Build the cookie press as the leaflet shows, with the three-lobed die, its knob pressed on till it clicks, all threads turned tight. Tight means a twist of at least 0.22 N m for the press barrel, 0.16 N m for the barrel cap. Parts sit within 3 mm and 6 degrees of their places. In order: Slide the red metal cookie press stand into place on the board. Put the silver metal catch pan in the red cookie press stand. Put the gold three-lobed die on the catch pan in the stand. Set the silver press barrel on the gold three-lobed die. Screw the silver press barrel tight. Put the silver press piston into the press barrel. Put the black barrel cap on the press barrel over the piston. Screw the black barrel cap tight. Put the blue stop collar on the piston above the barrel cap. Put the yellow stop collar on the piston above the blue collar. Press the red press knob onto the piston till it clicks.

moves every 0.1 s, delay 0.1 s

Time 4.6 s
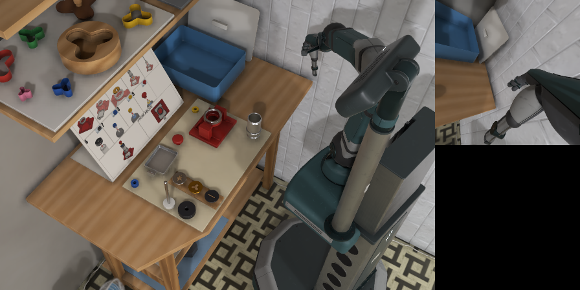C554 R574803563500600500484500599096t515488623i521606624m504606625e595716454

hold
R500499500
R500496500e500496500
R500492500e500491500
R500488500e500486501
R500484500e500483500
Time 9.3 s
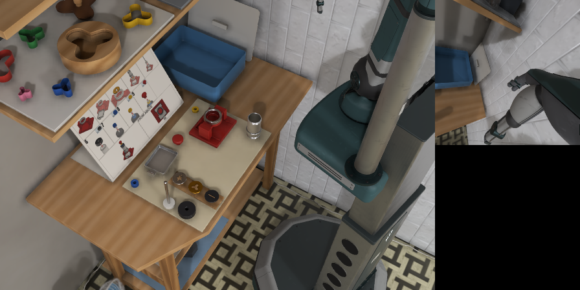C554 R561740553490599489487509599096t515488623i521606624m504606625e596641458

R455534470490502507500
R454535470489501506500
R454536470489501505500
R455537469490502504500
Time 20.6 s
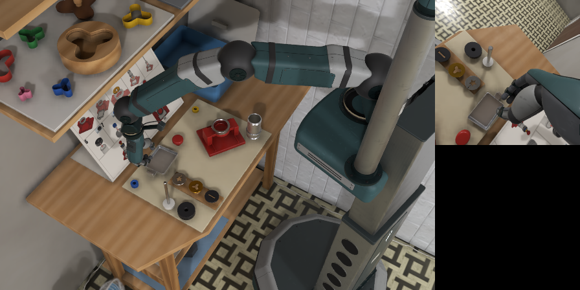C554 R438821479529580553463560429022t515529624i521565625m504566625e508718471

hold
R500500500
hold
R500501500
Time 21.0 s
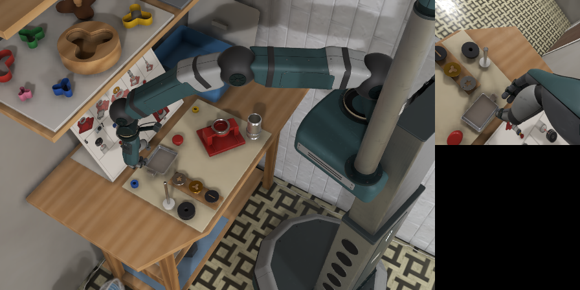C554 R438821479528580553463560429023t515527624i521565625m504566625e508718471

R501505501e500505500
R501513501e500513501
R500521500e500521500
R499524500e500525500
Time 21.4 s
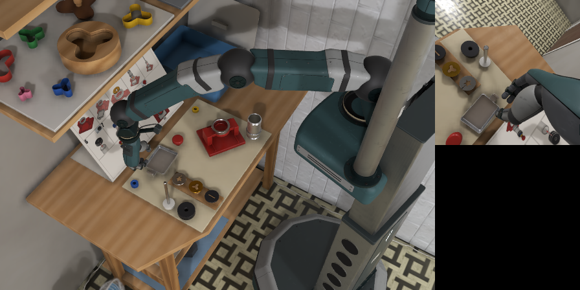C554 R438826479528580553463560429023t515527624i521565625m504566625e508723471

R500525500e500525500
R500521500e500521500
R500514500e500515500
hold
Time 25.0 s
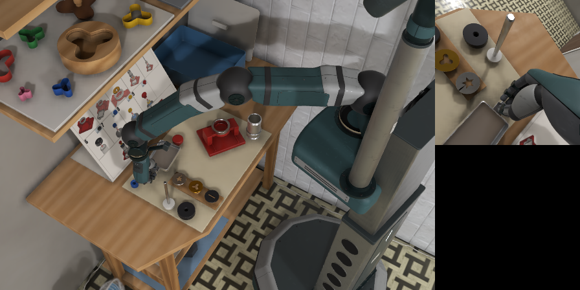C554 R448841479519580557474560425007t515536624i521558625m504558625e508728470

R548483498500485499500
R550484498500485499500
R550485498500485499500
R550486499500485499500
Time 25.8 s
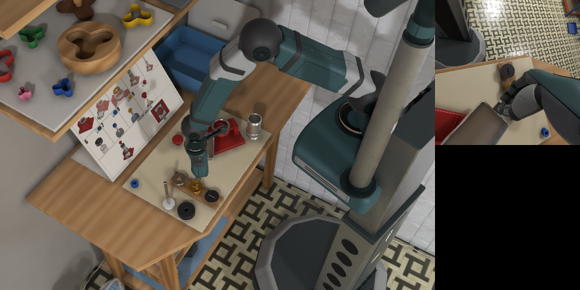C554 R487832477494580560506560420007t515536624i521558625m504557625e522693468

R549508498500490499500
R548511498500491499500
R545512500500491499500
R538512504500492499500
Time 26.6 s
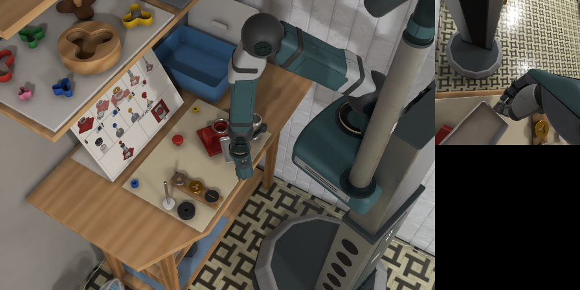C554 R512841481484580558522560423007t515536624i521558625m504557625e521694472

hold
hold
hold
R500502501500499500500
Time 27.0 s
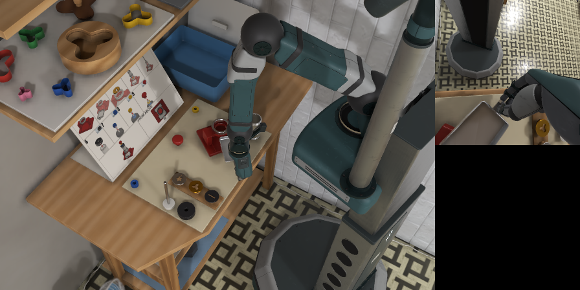C554 R512841481484580558522560423007t515536624i521558625m504557625e521694472

R500504502500498501500
R499505502500498501500
R499505502500497500500
R500505502
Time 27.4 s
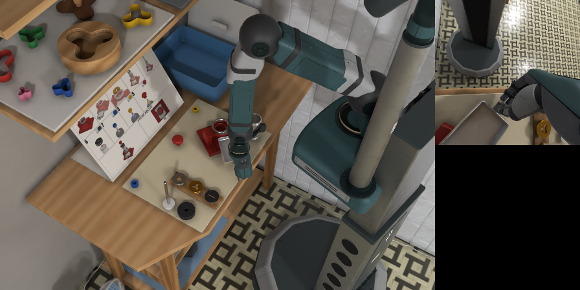C554 R512843482482580557524560424007t515536624i521558625m504557625e520696472

R500505502500498500500
R499505503500498500500
R499504503500498500500
R498503504
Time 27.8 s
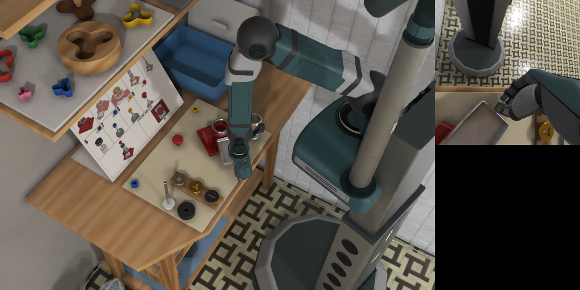C554 R511845483480580557527560425007t515536624i521558625m504557625e519698473

R498502505500499500500
R498501505500499500500
R497500504
R496500503
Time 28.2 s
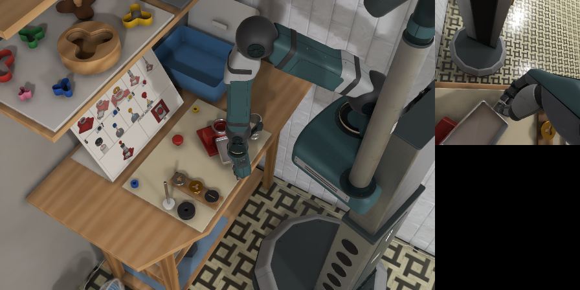C554 R510846485480580557528560425007t515536624i521558625m504557625e518699475

R496499503
R497499504500498500500
R498500505500497500500
R500500506500497500500
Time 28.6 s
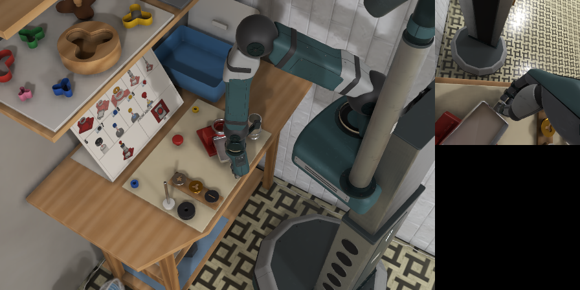C554 R509846487478580556530560426007t515536624i521558625m504557625e519699477

R502499506500497500500
R503499505500496500500
R503500505500496501500
R502500505500497501500
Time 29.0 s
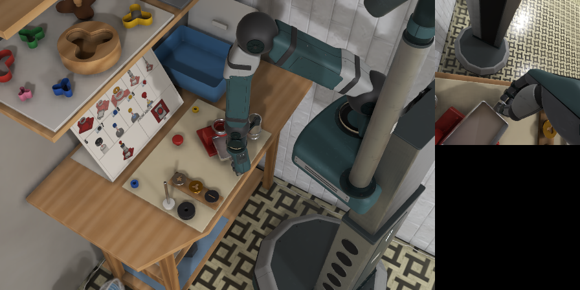C554 R510846489474580555533560428007t515536624i521558625m504557625e519698479

R502500506500498500500
R502499506500498500500
R502499505500498500500
R501500505500498500500
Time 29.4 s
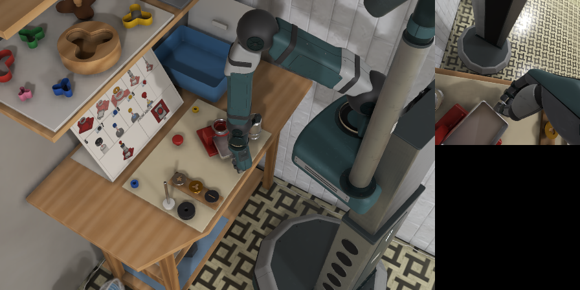C554 R510845492473580554536560429007t515536624i521558625m504557625e519698481

R500500506500498500500
R500499506500498500500
R500499504
Rt499504499
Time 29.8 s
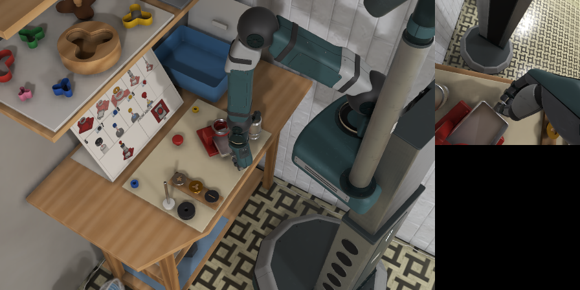C554 R510845494472580553537560429007t515536624i521558625m504557625e520698483

hold
hold
R498502505
R496505510
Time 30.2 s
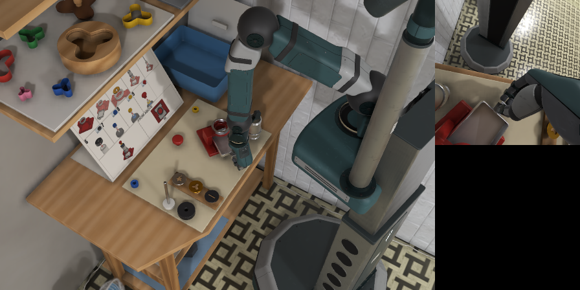C554 R510846495472580553537560429007t515535624i521558625m504557625e520699484

R495506512
R496505511
R495503511
R495501510
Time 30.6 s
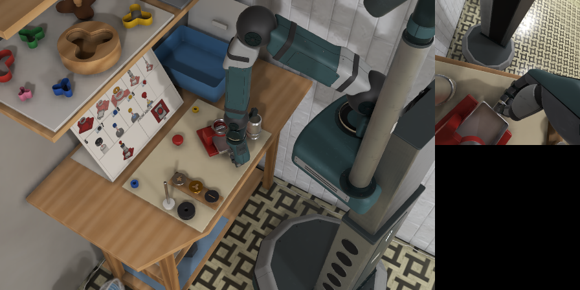C554 R508848500472580553537560429007t515536624i521558625m504557625e519701488

R498500506
Rt500503499
R500500500t500501500i500499500m500499500
Rt500499500i500502500m500502500
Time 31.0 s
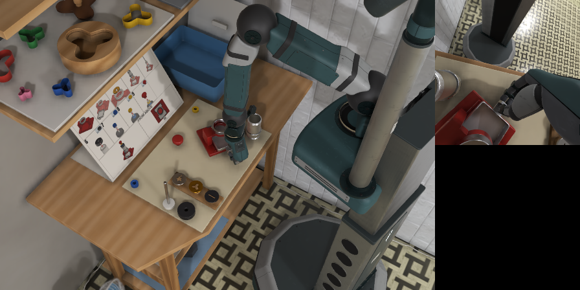C554 R507848501472580553537560429007t515536624i521557625m504557625e520701489

Rt500497500i500504500m500504500
Rt500496500i500504500m500505500
Ri500503500
hold
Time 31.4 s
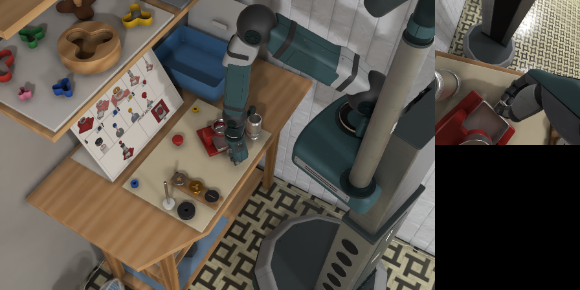C554 R507848501472580553537560429016t514531624i521562625m504562625e520701489

Rm500501500
hold
R499496501
R498492502
R497493505500501500500i500501500
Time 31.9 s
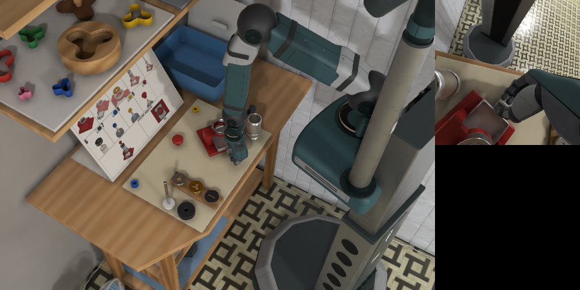C554 R507846502472580553537560429016t514531624i521562625m504562625e520700489

R496497507500502500500
R497499505
hold
hold
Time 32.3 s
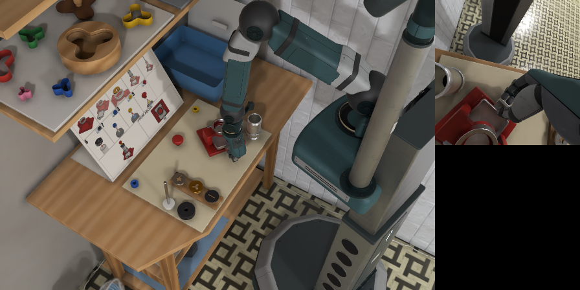C554 R506845504473580554536560429017t514531624i521563625m504562625e521699490

hold
R502490498
R503479495500499500500t501494500i500506500m500506500
R502473495500498500500t501488500i500511500m500512500
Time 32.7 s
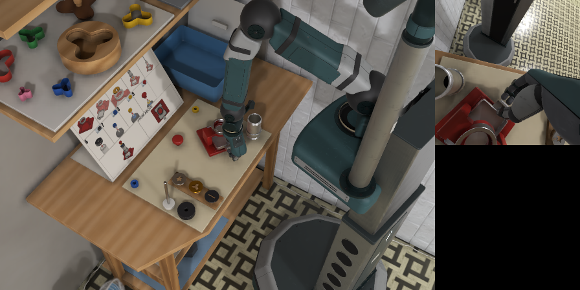C554 R506841503472580554537560429019t515530624i521564625m504563625e523695489

R502472496
R502475497t500493500
R501480498
R501489499
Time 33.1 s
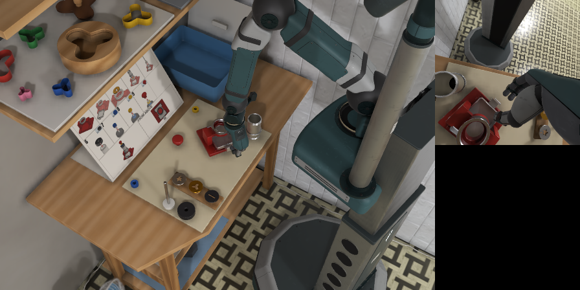C554 R507830501472580553537560429040t515520625i521574625m504574625e529686486

R500496500
R499500500500499500500
hold
R500500500500500500500
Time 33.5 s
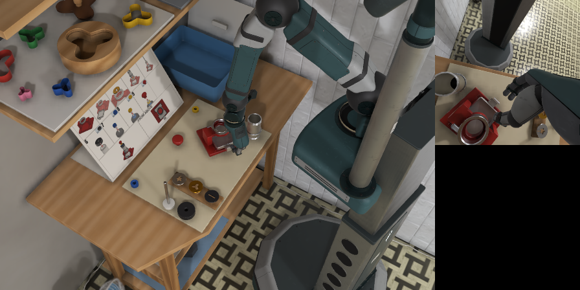C554 R507829501471580553538560430040t515519625i521574625m504574625e530685486

B499500500
B491500500
B477500500
B461500500
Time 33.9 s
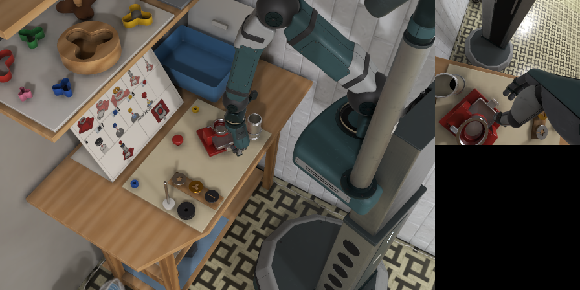C554 R511830497472580553538560429040t515519625i521574625m504574625e533685482

B451500500
B447500500
B450500500
B459500500
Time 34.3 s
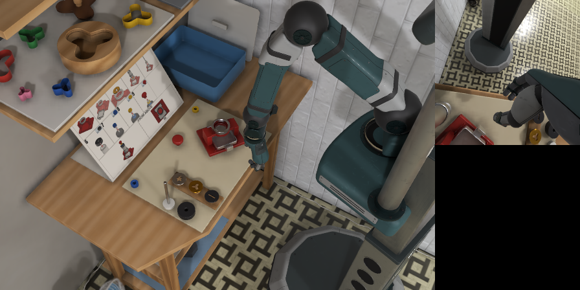C554 R525829482472580553538560430040t515519625i521574625m504574625e548685466

B472500500
hold
hold
hold
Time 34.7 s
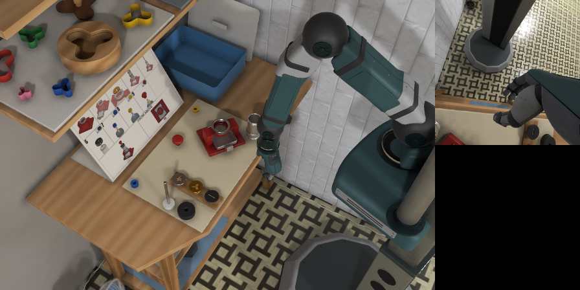C554 R530829477472580553538560430040t515519625i521574625m504574625e553685461

hold
hold
hold
hold
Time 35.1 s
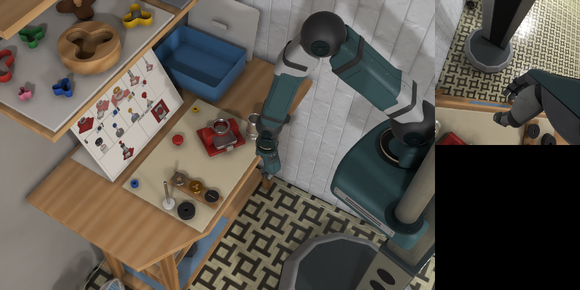C554 R530829477472580553538560430040t515519625i521574625m504574625e553685461

hold
hold
hold
Rt500497500i499505501m500496498
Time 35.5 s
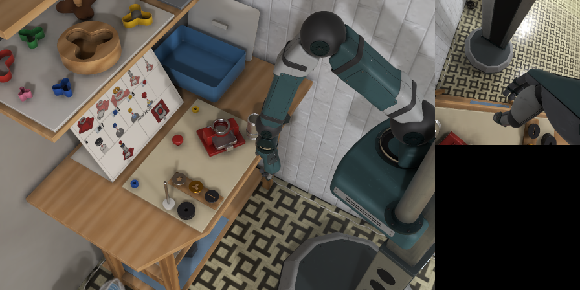C554 R530829477472580553538560430040t515519625i521574625m504574625e553685461

Rt500487501i498515502m500481487
Rt500476500i496525500m501473471
Rt500473499i495525498m502475456
Rt500480498i496517497m502487467
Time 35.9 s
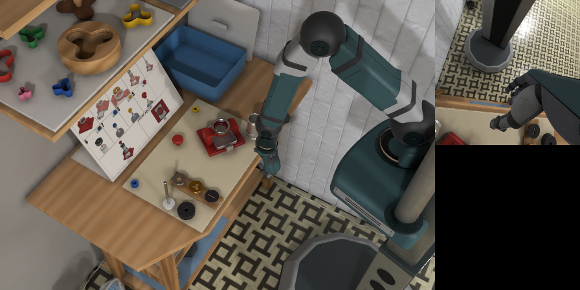C554 R530829477472580553538560430063t515495625i517601625m505544588e553685461

Rm501498482
Rm500500492
Rm500500495
hold
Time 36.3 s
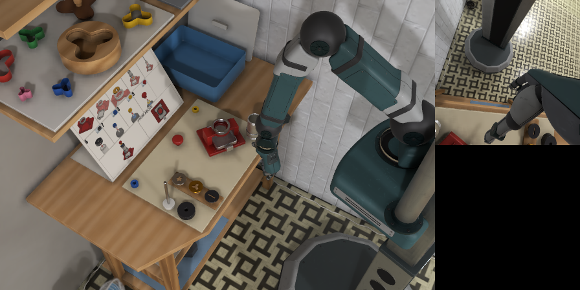C554 R530829477472580553538560430071t515488623i515605624m506544575e553685461

Rt500502501i500499501
R494501498501506502500t500517501i500488501
R484503495501515506500
R475505493501523509500t500513500i500486500
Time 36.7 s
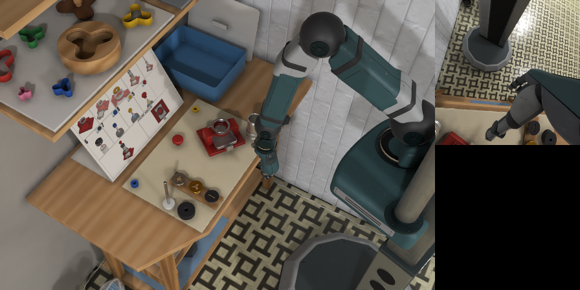C554 R527830476474578557528562427053t515501625i515595625m506544574e552686460

R469505492500528511500t500511500i500487500
R467505492498530512500t500504500i500495500
R468505492497530512500t500508500i500493500m500500497
R469505492495530512500t500502500i500498500m500499500
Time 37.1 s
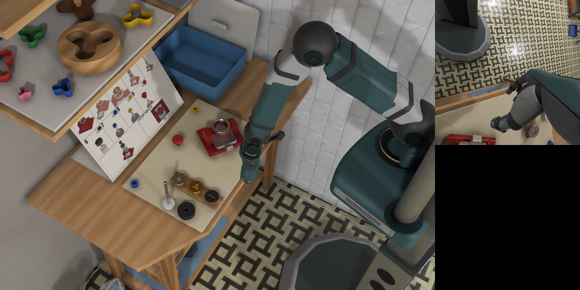C554 R512832473490577563478560423038t515511624i515583625m506544573e548690458

R469505492494530512500t500505500i500494500m500500498
R469504492493530513500t500501500i500498500m500500501
R470504492491529513500t500504500i500495500m500500499
R471504493490529513500t500499500i500501500m500500502
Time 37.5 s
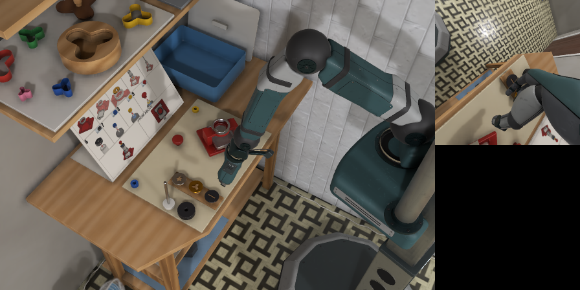C554 R499835470502583555435543437032t515514624i515579625m506543573e545694456

R471503494489529513500
R471503494488528513500
R472504494487527513500
R473504494486526512500
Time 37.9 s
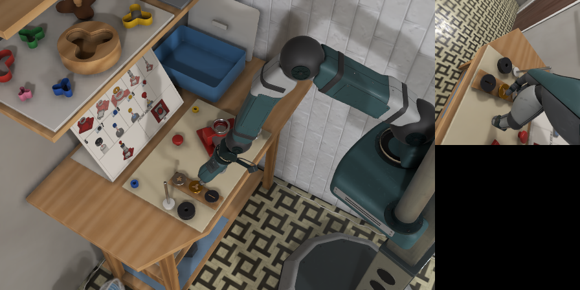C554 R486837467505593536408519465035t515512624i515581625m506543574e542699456

R475503495486524512500
R479503496488520511500
R483503496489516509500
R489502497493511506500
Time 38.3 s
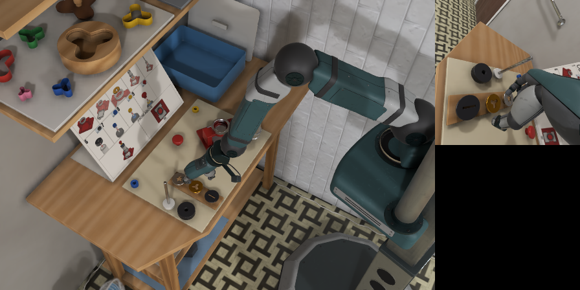C554 R477838465500598519400501491035t515512624i515581625m506543574e539703456

R495500499
hold
R501500500500500500500
hold
R500509501
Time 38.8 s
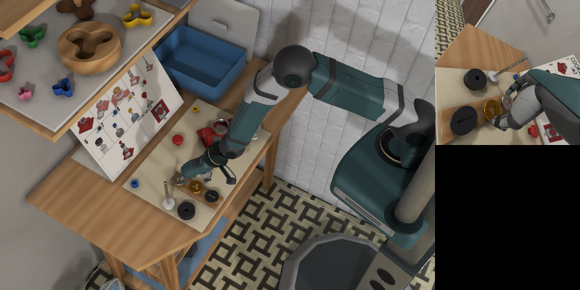C554 R477838465499598517400500493035t515512624i515581625m506543574e539704456

R499521504500501500500
R499526506
R499523505
R500514503
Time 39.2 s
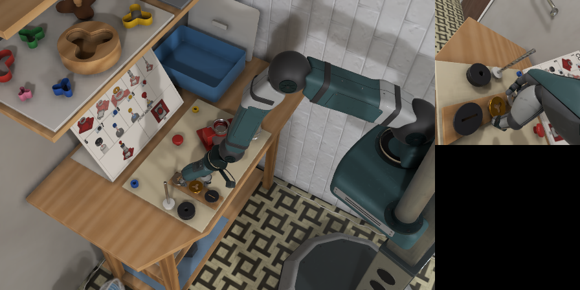C554 R476848466499598517400500494035t515512624i515581625m506543574e536713458

R501506501
hold
hold
Rt500505500i500495500
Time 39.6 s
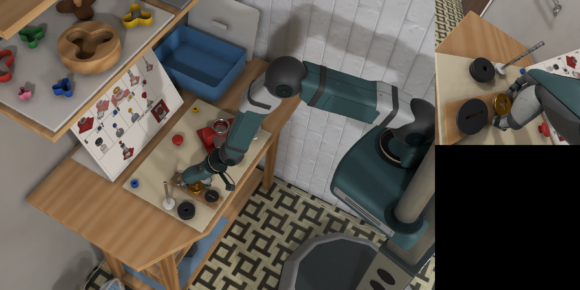C554 R477849467499598518400500494034t515513624i515580625m506543574e535714458

hold
Rt500505500i500495500
Rt500504500i500495500
Rt500504500
Rt500502500i500498500
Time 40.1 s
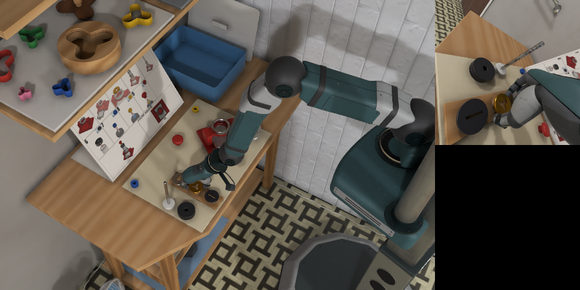C554 R477849467499598518400500494028t515517625i515576625m506543574e536714458

Rt500506499i500494499m500500497
Rt501509499i501492499
Rm500500497
Rt501510499i501490499m500500497
Rm500500497
Rm500500497
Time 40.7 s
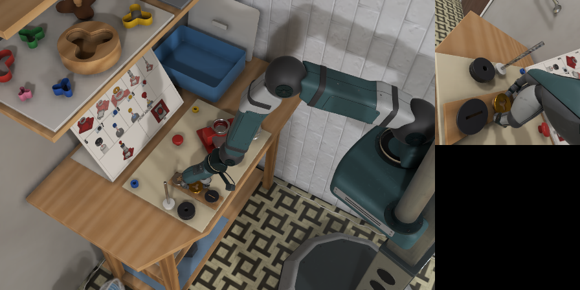C554 R477849467499598518400500494026t515518625i515575626m506544570e536714458

Rm500500497
R501497503500501500500
R504486511500502500500t500510498m500500497
R508475521500504500500
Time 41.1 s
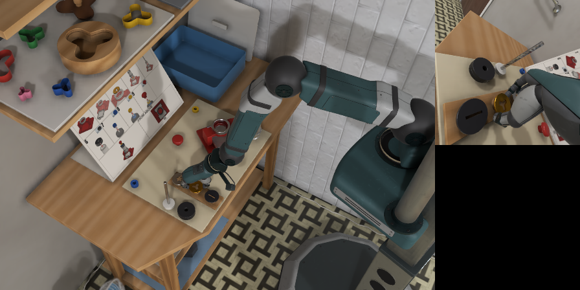C554 R477847469499598518400500496026t515518625i515575626m506544566e537712459

R514473535500508500500m500500497
R518477546500510500500
R519479552500511500500
R520480554500512500500t500509499i501490498m500501499
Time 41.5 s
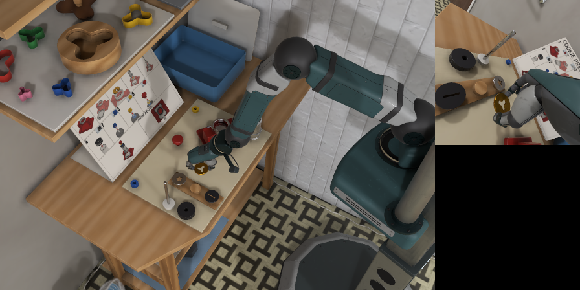C554 R484836486501598517400500509026t515519624i515575626m506544564e543702468

R521483555500512500500
R522487554500511499500
R520492550500511499500
R517496545500510500500
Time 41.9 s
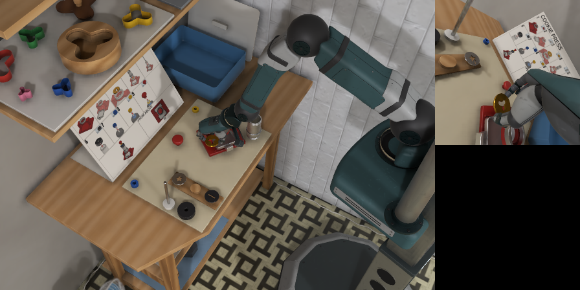C554 R493831508505599516404500527027t515518624i515574625m506545563e551697479

R514499537501507500500
R511501527501505500500
R506501515
R502500505500501500500
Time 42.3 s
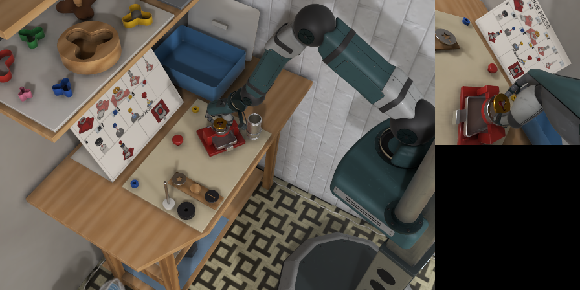C554 R497831520506598516406500534027t515518624i515574625m506545563e553698485

hold
hold
R500503502
R499507503
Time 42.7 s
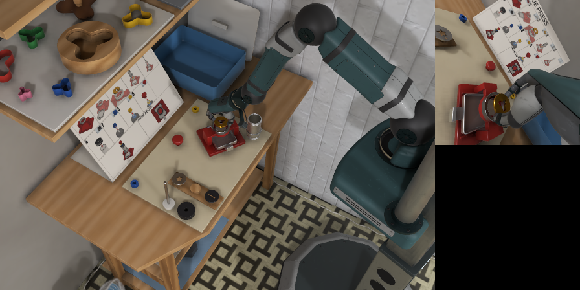C554 R498831520506598516406500535027t515518624i515574625m506545563e553699485

R499508502
R499507501
R500504500
Rt501508499i501494499
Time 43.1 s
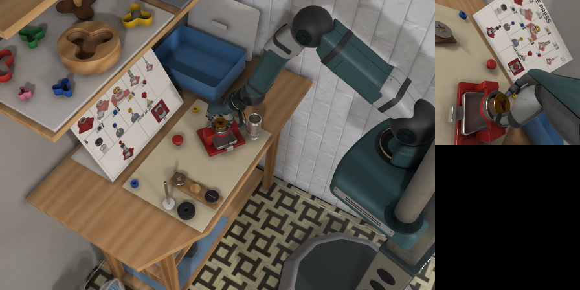C554 R497834521506598516406500535027t515518624i515574625m506545563e552701486

Rt500503500i500498500
R500500500t500499500i500501500
Rt500497500i500503500
Rt500495500i500505500
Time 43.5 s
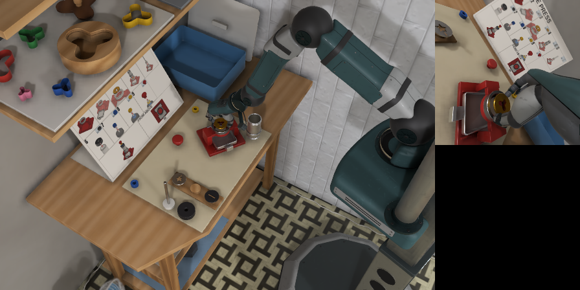C554 R497834521506598516406500535029t514516625i515576625m506545563e552701486

Rt500495500i500506500m500499505
Rt501497500i500504500m500500506
Rm500500506
R500499500m500500506
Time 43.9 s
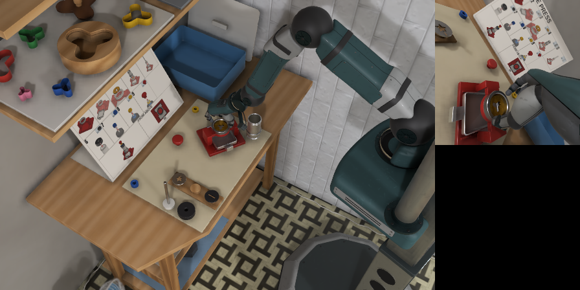C554 R497834521506598516406500535036t515512625i515581625m506544569e552701486

R500491500m500499505
R500483499t500501500
R500480498m500500502
R500482498
